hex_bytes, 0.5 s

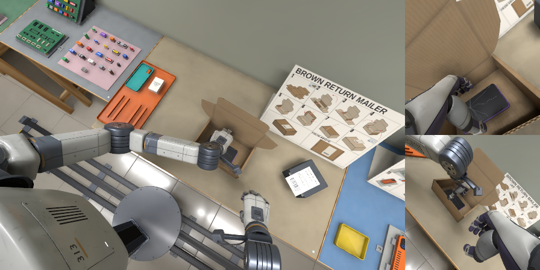R 153 684 -29, 0 100 0, 25 0 97, 31, tips 15 24 124, 21 70 126, 4 70 126, -13 70 122, -28 73 110. L 103 797 202, 0 100 0, -55 0 -83, 85, tips 15 3 124, 21 -97 126, 4 -97 126, -12 -97 122, -27 -94 107. Base. Camera 1645, 2 95 31, 100 -2 0

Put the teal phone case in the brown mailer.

800800800800800800ACE80080080080080080080080080080080080080080080048C89C55681380A94C1C2800800800800800800800800800800800800800800800800800800
